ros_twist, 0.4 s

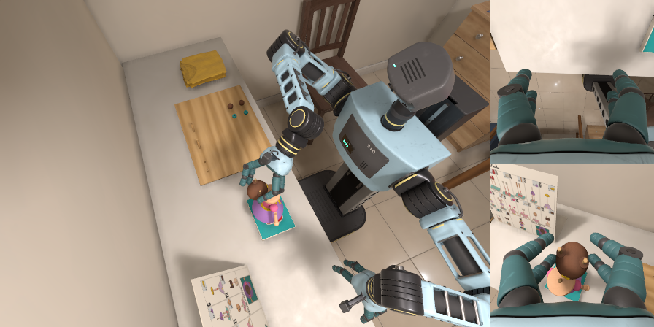R 528 31 329, 71 27 -65, 35 -94 0, 50, tips 19 -34 131, 19 33 131, -19 33 131, -19 -33 131. L 377 362 211, 0 0 -100, 0 -100 0, 112, tips 19 66 131, 19 -66 131, -19 -66 131, -19 66 131. Base. Camera 635 244 945, -16 -43 -89, -92 39 -2

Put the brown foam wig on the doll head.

right_twist: {linear: {x: 0.000, y: 0.031, z: -0.002}, angular: {x: 0.00, y: 0.00, z: 0.00}}
right_gripper: {position: 0.051}
right_thumb: {thumb_x: 0.000, thumb_y: 0.000, thumb_z: 0.000}
right_index: {index_x: 0.000, index_y: 0.000, index_z: 0.000}
right_middle: {middle_x: 0.000, middle_y: 0.000, middle_z: 0.000}
right_ring: {ring_x: 0.000, ring_y: -0.003, ring_z: 0.000}
left_twist: {linear: {x: 0.000, y: 0.000, z: 0.000}, angular: {x: 0.00, y: 0.00, z: 0.00}}
left_gripper: {position: 0.112}
left_thumb: {thumb_x: 0.000, thumb_y: 0.000, thumb_z: 0.000}
left_index: {index_x: 0.000, index_y: 0.000, index_z: 0.000}
left_middle: {middle_x: 0.000, middle_y: 0.000, middle_z: 0.000}
left_ring: {ring_x: 0.000, ring_y: 0.000, ring_z: 0.000}
cmd_vel: {linear: {x: 0.000, y: 0.000}, angular: {z: 0.000}}
